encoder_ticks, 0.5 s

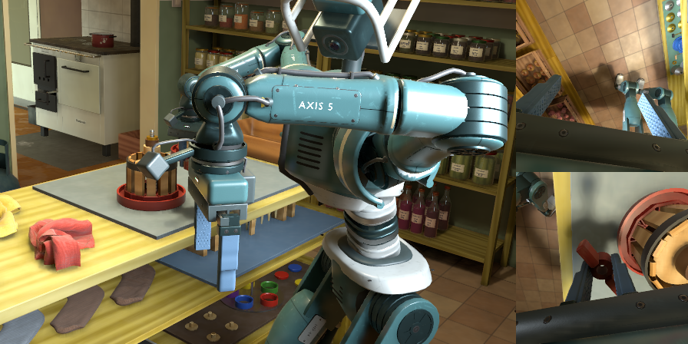R joints 49 118 -65 125 -82 70 -43, 240 -486 948, 0 -1 -100, 80 -60 1, 27. L joints -20 117 26 97 115 -91 17, 410 430 1100, 0 0 -100, 0 -100 0, 110. Torso joints 390. Base. Camera 603 1144 1446, -31 -90 -29, -95 31 6
2610,3392,1306,3469,1114,2843,1554,27,1816,3375,2348,3146,3357,1017,2247,110,390,0,0,2048

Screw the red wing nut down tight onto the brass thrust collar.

2623,3261,1545,3200,1158,3132,859,0,1816,3375,2348,3146,3357,1017,2247,110,390,0,0,2048
